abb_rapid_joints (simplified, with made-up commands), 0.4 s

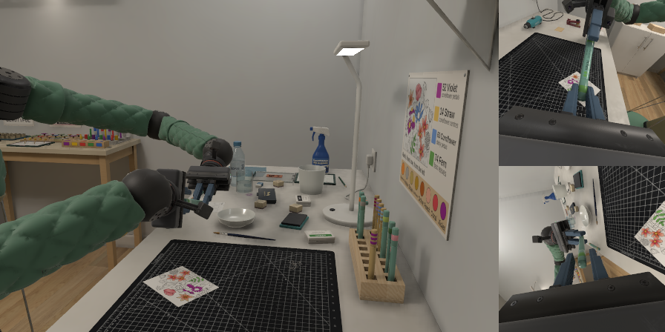R joints 58 43 -64 111 114 -43 42, 709 23 193, -2 94 -35, 1 -35 -94, 28. L joints 63 58 -74 111 128 -43 116, 708 132 153, 2 -90 -43, -100 -2 0, 15. Torso joints 611. Base. Camera 997 -750 457, -18 96 -22, 98 19 0
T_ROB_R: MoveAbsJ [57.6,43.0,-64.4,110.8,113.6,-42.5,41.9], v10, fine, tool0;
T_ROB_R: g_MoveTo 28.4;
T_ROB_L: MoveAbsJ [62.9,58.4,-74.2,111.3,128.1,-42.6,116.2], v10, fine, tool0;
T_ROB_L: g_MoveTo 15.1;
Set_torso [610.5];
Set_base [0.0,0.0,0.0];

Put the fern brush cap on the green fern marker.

T_ROB_R: MoveAbsJ [57.2,45.8,-62.6,111.2,116.7,-44.5,39.7], v100, fine, tool0;
T_ROB_L: MoveAbsJ [64.7,58.1,-74.7,109.2,120.8,-42.2,110.5], v100, fine, tool0;
T_ROB_L: g_MoveTo 0.3;
Set_base [0.1,0.0,0.0];
